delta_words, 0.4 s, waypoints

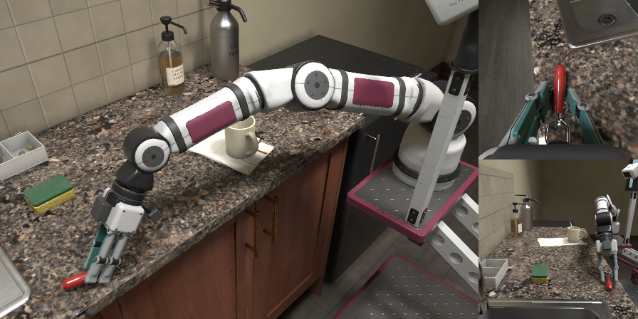R -275 644 520, -42 79 -44, -57 14 81, 34. Camera 669, 0 60 80, 100 1 0

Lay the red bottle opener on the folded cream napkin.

R left 1 down 1 tipaway 0 close 19
